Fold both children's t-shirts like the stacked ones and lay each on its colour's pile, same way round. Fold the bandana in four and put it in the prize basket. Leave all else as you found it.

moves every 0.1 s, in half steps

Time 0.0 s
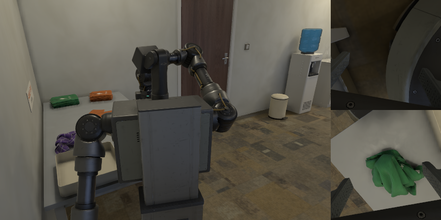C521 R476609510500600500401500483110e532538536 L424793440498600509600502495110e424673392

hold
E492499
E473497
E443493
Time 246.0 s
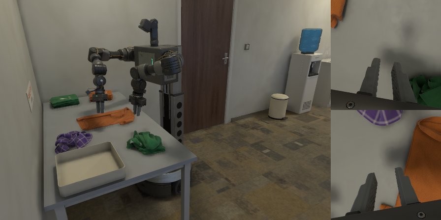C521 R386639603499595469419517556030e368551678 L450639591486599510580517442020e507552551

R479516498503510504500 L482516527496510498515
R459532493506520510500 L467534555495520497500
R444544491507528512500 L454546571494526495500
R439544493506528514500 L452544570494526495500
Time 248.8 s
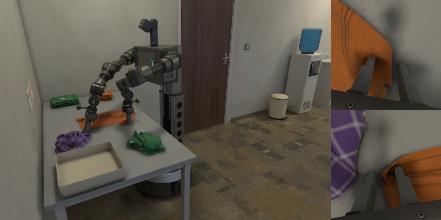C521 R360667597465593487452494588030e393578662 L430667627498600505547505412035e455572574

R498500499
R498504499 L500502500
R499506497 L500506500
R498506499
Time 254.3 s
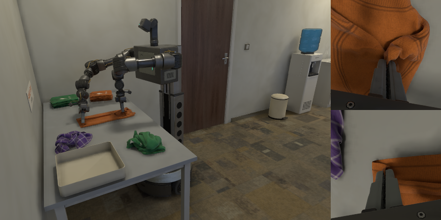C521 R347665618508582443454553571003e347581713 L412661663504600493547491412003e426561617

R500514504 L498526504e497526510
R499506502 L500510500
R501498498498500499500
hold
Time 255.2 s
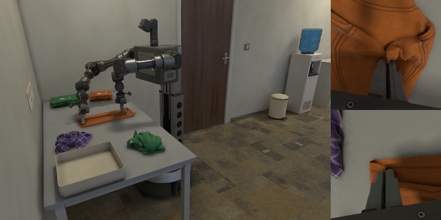C521 R347666618510580441455557569003e347583716 L412664663504600492547491412003e426564618

R499496502499498502517 L489496523509500504524
R497490505 L484496523509500504500
R496488507 L486498515506500505500
R495490511 L481500506505500504500
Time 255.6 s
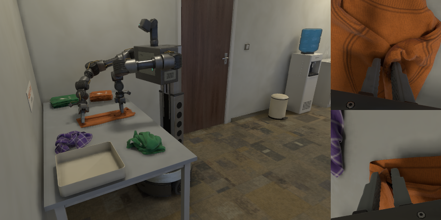C521 R347664619510580441454557568020e346582717 L409663666501600497547497412025e426565618

R494496513 L479502503505500503500
R490496515 L476502508507500504500
R490496515 L477502520511500505500
R492496516 L475500528513500506500
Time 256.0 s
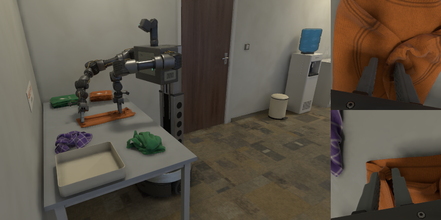C521 R345664622510580441454557568020e345582720 L405663669499600502547503412027e426566617

R495496515 L475500528511500505500
R492496516 L474498530510500507500
R490496515 L476500531510500507500
R492496516 L474500530512500508500
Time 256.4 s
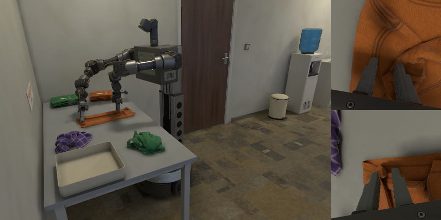C521 R344663625510580441454557568020e344581723 L401663673495600508547510412027e426568618

R491492518 L478496527513500506500
R482480531504502502500 L485476517509500504500
R476466544509502504500 L493454510507500504500
R471456555511502505500 L497440505505500504500
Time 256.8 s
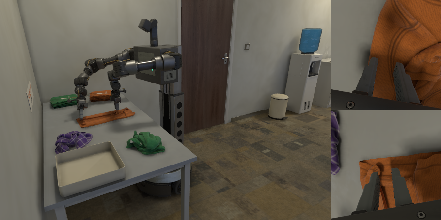C521 R341660629509581442454555569020e342578728 L397661678492598515547517413027e426567616

R474454554511502505514e485448531 L498440499505498503507
R485466548512510497500 L496456471504488500500
R499476538513520486500 L493474441504476495500
R509486531514528480500 L494486421505468494500
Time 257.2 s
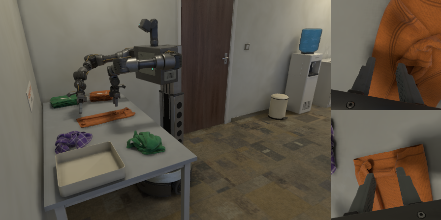C521 R337652641506586449460549577034e340570733 L396650674490598518553521418034e429561610

R511484528514530480500 L493488419505466494500
R513484533515530483500 L492488420505466494500
R513484533515530483500e497492505 L493486423504468495500e532488444
R513484533513530482500e497488510 L493486423504468495500
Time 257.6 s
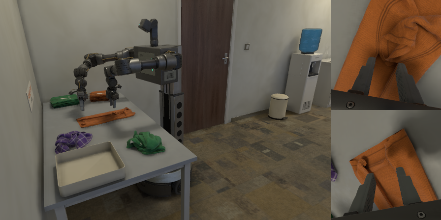C521 R340649647507589456483545588034e340568736 L394648658490598519571521433034e435560597

R512484530512530484500 L491486422505466494500
R510484534514530485500 L492488420505466494500
R511484532514530485500 L492486420505466494500
R511486532514530485500 L493486423505468494500
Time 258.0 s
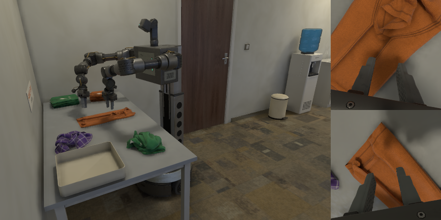C521 R342646653509592462506538592034e339565738 L393645643489597520585520451034e441559587

R511484532514530485500 L491486422505466494500
R511484532515530487500 L491486422505468494500
R511484532515532487500 L491486422505468494500
R513484533515532487500 L492486420505468494500
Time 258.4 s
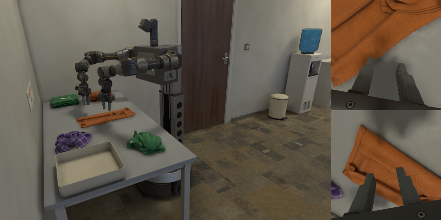C521 R344643659510594469529527592034e339563740 L391642627489597522595517472034e448558580

R511484532515532487500 L493486423505466494500
R511484532515532487500 L493486423505466494500
R510486529514530489500 L492488425504468493500
R508490520510518494500 L495492451502480496500
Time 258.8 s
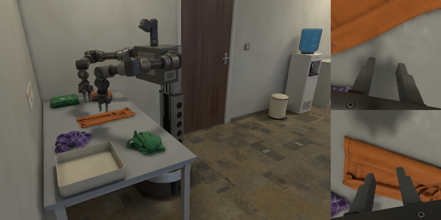C521 R346640665512596476550515585034e339561742 L389640612488597523599513495034e453558575

hold
L500500500500500500500
R500500500500500500500
hold
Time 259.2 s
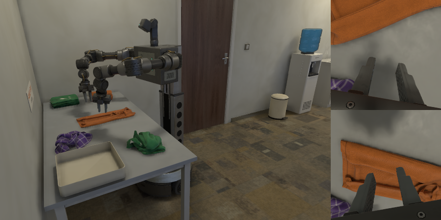C521 R347640666512597477553513584034e339561742 L389639610488597523599513498034e453557574

hold
B500500495
B500500481
R499500502 B500500462
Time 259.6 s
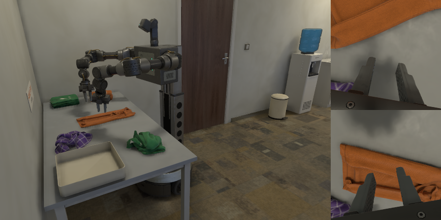C521 R346639670511597477556513582034e340561744 L386639612489597523599513495034e451557575

R497502505 L497498505 B500500447
R497502507 B500500441
R500500506 B500500445
R502498501 B500500460
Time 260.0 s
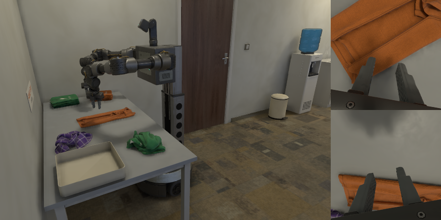C521 R342640693508597475567513573034e348561768 L373639629492597524597513481034e431557583

B500500480
R502498492
R502500492 L502502492
L501500496
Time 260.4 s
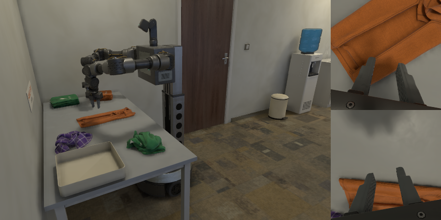C521 R342640697507597475569513571034e350561773 L371639632493597524597513477034e426557585

hold
hold
hold
hold
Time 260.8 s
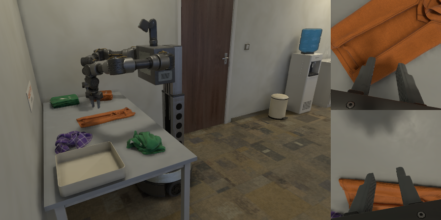C521 R342640697507597475569513571034e350561772 L371639633493597524597513477034e426557585

R497514464500506498500 L486514488500486498500
R490526432501512494500 L472528479501474496500
R488536408503514495500 L464538470501466494500
R486536406503514495500 L463538468503466495500
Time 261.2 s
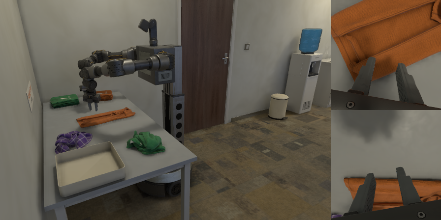C521 R339645684508597476575510566034e348564761 L365644629492597524599510494034e425561587

R488536408503514495500 L464536470503464495500
R487534410501516494500 L466534473503464495500
R489534413501516494500 L465534475501466494500
R487536412501514494500 L466536473501466494500
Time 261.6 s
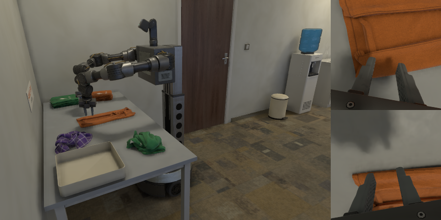C521 R337652667511597476582505558034e350569740 L358651623490597524598506518034e423566591

R487536410503514495500 L464536472501464494500
R487536410503514497500 L464536470503464495500
R489534411503514497500 L464536470503466495500
R490534417503514497500e574514362 L469534474503468495500
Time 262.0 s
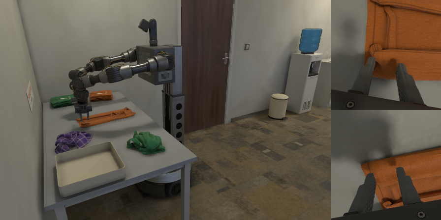C521 R335658651512597477586501551034e358573716 L352658618489597524592501538034e419572599

R492522442500510498500 L477522484500478498500
R492506473
hold
R500498502
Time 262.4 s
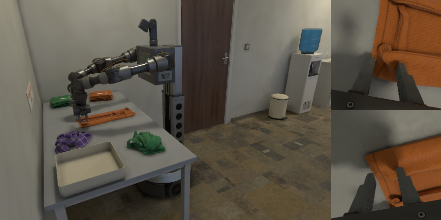C521 R333661644512597477588500547034e366574703 L349661616488597523588500547034e417575604

hold
hold
R498524500 L503522495
R498542501500502498500 L506538493
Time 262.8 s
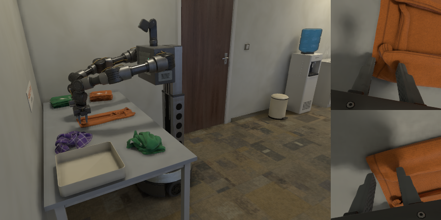C521 R333663644512597477588500547034e366575703 L350663616487597523588500547034e417575604

R500538502 L505536495
R497514497500500500500
R498500500500500502497
R502498500500500502508 L502498500
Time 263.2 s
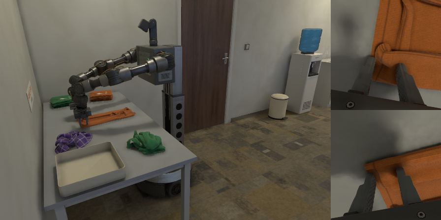C521 R333667644512597477588500547034e370579699 L350666615488597523588500547034e417578606

R500498502500500500500
hold
hold
hold
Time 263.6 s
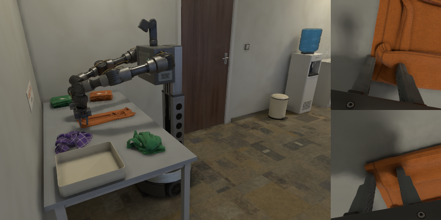C521 R333667644513597477588500547034e370579699 L350666615488597523588500547034e417578605

hold
hold
hold
hold
R500502498 L500502500
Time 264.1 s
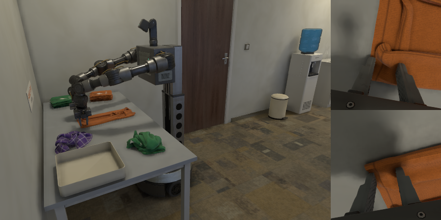C521 R333667644513597477588500547032e370579699 L350666615488597523588500547034e417578605

R500504498 L500504502
R502506499 L500508502
R500508500 L500508502
R500508498 L499508504500500498497
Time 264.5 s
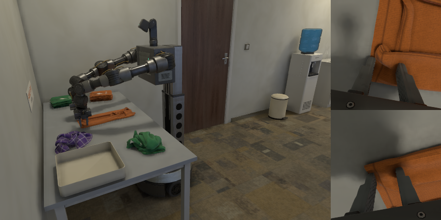C521 R333668644512597477588500547032e370580698 L350667615488597523588500547034e417579606

R500510498 L499508504500500500508
R500510498 L500508502500500500500
hold
R502508499500500500496 L500508500500500500497
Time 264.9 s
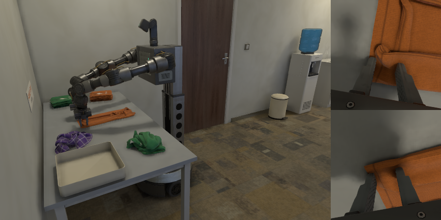C521 R333668643512597477588500547032e372581697 L350667616488597523588500547032e416579608

L501508502
R504510501500500500492 L503508503500500500493
R506510501 L503510503
R504510501500500500496 L501510502500500500496
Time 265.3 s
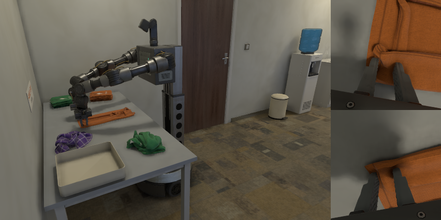C521 R334668644512597477588500547024e371580698 L350667616488597523588500547025e417579606

R504510501 L503508503
R504510501500500500496 L503510503500500500496
L504510501
R504510501500500500496 L504510501500500500495
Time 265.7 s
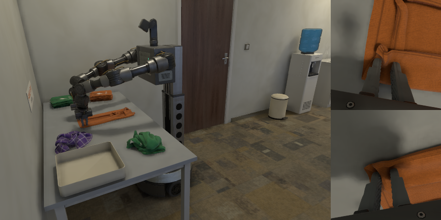C521 R334668644512597477588500547016e369580700 L351667616487597523588500547017e418579605

R505510503 L503510503
R503510503500500500494 L503510503500500498494
R503510503500500498494 L504510501500500498494
R502510500 L502510500
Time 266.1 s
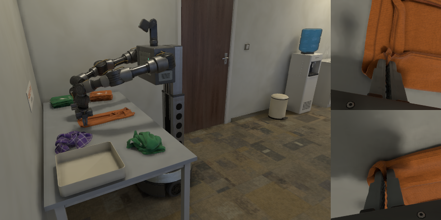C521 R335668644512596477588500547006e368579702 L352667617488597523588500547004e418579604

L502510500
hold
R502510500502500500490
hold
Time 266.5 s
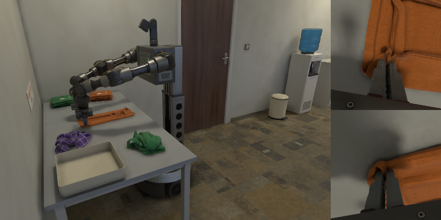C521 R335668644512597477588500547005e368579702 L352667617488597523588500547004e418579603

hold
hold
hold
R505480503497500503500 L504482501497498503500
R507448504494500509500 L507452504496498509500
